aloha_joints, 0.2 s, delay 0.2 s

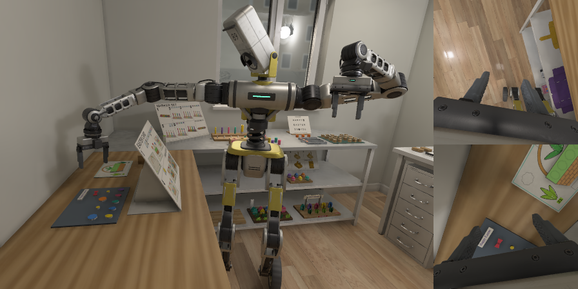R joints 93 89 -116 57 -79 67 -96, 291 -706 102, 4 -7 -100, -88 46 -6, 95. L joints 135 74 -99 129 -73 95 -134, 346 269 384, 34 -6 -94, -17 -99 0, 60. Torso joints 416. Base. Camera 1162 -45 495, -95 -13 -29, -15 99 4
[2.354, 1.297, -1.723, 2.250, -1.274, 1.657, -2.339, 0.54, 1.618, 1.562, -2.027, 0.994, -1.376, 1.164, -1.680, 0.87, 0.416, 0.000, 0.000, 0.000]

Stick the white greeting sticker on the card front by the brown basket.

[2.353, 1.299, -1.724, 2.251, -1.275, 1.656, -2.339, 0.54, 1.590, 1.356, -2.123, 0.834, -1.277, 1.102, -1.949, 0.87, 0.417, 0.000, 0.000, 0.000]
